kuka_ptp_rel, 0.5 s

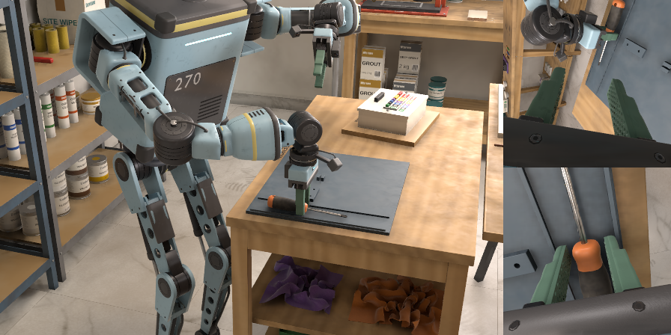R joints 83 14 -74 77 -117 93 34, 530 -62 875, 2 -2 -100, 41 -91 2, 36. L joints 96 66 -64 136 -92 52 -79, 411 136 1139, 39 -68 -62, -31 53 -79, 45. Torso joints 471. Base. Camera 1457 -1217 1678, -62 65 -43, 73 69 -1

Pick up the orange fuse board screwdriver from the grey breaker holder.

R: PTP_REL {A1 0.42, A2 0.03, A3 0.20, A4 0.40, A5 0.30, A6 0.54, A7 0.23}
R: GRIP(0.0)
